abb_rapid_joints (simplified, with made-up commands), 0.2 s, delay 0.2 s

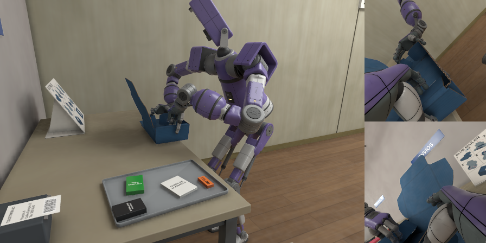R joints 41 82 -74 120 64 51 49, 363 -180 882, 29 94 -17, 91 -22 36, 96, tips 16 -19 119, 21 112 122, 4 113 122, -11 114 117. L joints 71 34 -48 116 -105 78 134, 426 19 857, 20 -5 -98, 24 97 0, 55, tips 15 -12 124, 24 -84 125, 6 -81 125, -10 -40 65. Torso joints 385. Base. Camera 1020 979 1230, -53 -80 -29, -83 56 -1
T_ROB_R: MoveAbsJ [41.1,81.8,-73.6,119.9,64.4,51.4,49.3], v10, fine, tool0;
T_ROB_R: g_MoveTo 96.0;
T_ROB_R: Set_thumb [15.6,-19.0,119.1];
T_ROB_R: Set_index [20.9,111.8,121.6];
T_ROB_R: Set_middle [4.1,113.4,121.6];
T_ROB_R: Set_ring [-11.2,114.1,117.3];
T_ROB_L: MoveAbsJ [71.0,34.2,-48.3,115.5,-105.4,77.7,133.7], v10, fine, tool0;
T_ROB_L: g_MoveTo 55.4;
T_ROB_L: Set_thumb [15.4,-11.7,124.4];
T_ROB_L: Set_index [24.0,-83.6,125.3];
T_ROB_L: Set_middle [6.0,-80.7,125.1];
T_ROB_L: Set_ring [-10.0,-40.2,65.3];
Set_torso [384.6];
Set_base [0.0,0.0,0.0];

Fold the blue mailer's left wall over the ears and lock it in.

T_ROB_R: MoveAbsJ [41.0,81.4,-73.6,119.3,64.2,51.4,49.6], v20, fine, tool0;
T_ROB_R: Set_thumb [14.8,-18.8,119.1];
T_ROB_R: Set_index [20.9,106.8,123.6];
T_ROB_R: Set_middle [4.1,109.4,124.1];
T_ROB_R: Set_ring [-12.4,109.6,120.3];
T_ROB_L: MoveAbsJ [71.3,33.7,-48.4,115.0,-105.6,77.8,133.6], v20, fine, tool0;
T_ROB_L: g_MoveTo 52.4;
T_ROB_L: Set_thumb [15.5,-12.2,124.5];
T_ROB_L: Set_index [24.0,-79.8,125.3];
T_ROB_L: Set_middle [6.0,-80.6,125.2];
T_ROB_L: Set_ring [-10.0,-40.3,65.3];
Set_base [0.2,-0.1,0.0];
